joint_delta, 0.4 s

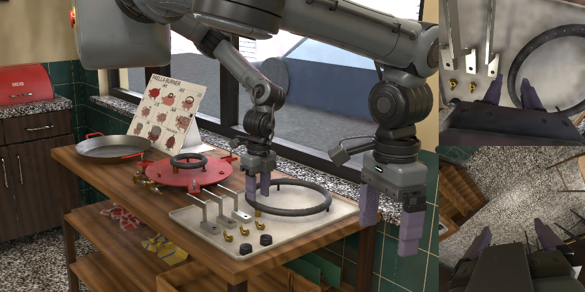R joints -32 90 16 108 -74 -5 108, 336 -519 1117, 0 0 -100, 0 -100 0, 94. L joints 63 26 -106 93 -62 -26 84, 373 117 924, 0 0 -100, 94 34 0, 40. Torso joints 646. Base. Camera -124 -1126 1484, 28 91 -30, 95 -30 -1

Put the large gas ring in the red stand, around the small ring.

R499501499500502500500500 L464472473419567504445500 B500500500
